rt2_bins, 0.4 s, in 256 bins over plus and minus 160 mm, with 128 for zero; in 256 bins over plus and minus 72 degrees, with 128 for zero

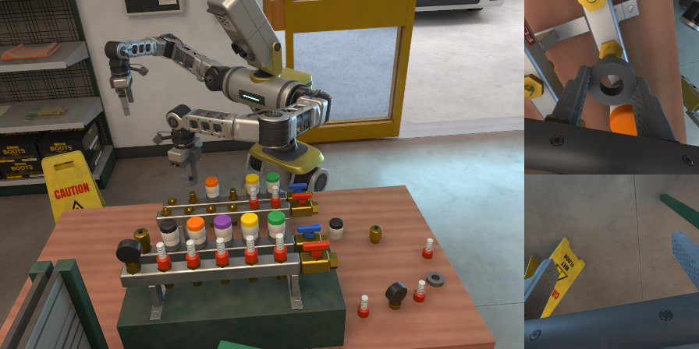R 321 -440 1098, 0 0 -100, 65 76 0, 110. L 424 20 1011, -1 1 -100, -97 -25 0, 41. Base. Camera 1109 989 1759, -61 -58 -54, -67 74 -5

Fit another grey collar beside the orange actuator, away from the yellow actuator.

0 128 128 128 128 128 128 0 129 127 107 127 128 129 184 128 128 128
